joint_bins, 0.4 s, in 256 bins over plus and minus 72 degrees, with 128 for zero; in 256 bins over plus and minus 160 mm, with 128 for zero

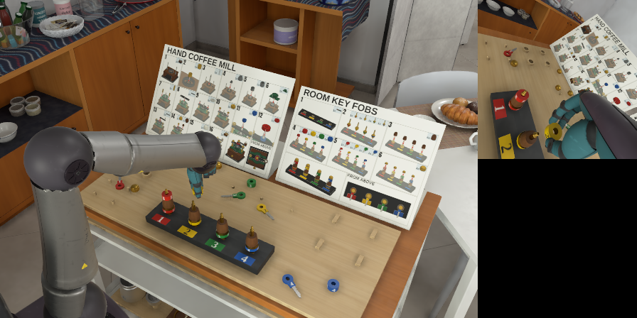R joints 16 9 19 110 38 44 -75, 476 112 976, 0 0 -100, 59 81 0, 19, tips 16 29 124, 24 62 126, 6 63 125, -10 43 56, -22 42 51. Torso joints 585. Base. Camera -104 -610 1783, 56 55 -61, 69 -72 -1

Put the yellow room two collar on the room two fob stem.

128 128 129 131 130 125 125 10 127 123 130 128 130 129 128 130 129 128 128 128 128 128 128 128 128 128 128
